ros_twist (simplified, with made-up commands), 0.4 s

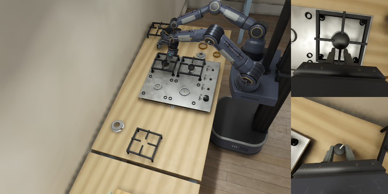R 775 -134 857, 51 32 -80, 53 -85 0, 34. L 616 83 934, 22 1 -98, 5 -100 0, 26. Base. Camera 201 1274 2180, 30 -53 -80, -93 -35 -12

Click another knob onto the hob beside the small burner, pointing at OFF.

right_twist: {linear: {x: -0.075, y: 0.041, z: 0.184}, angular: {x: 0.00, y: 0.00, z: 0.10}}
right_gripper: {position: 0.020}
left_twist: {linear: {x: -0.077, y: 0.100, z: 0.149}, angular: {x: 0.00, y: 0.02, z: 0.33}}
left_gripper: {position: 0.026}
cmd_vel: {linear: {x: 0.000, y: 0.000}, angular: {z: 0.000}}
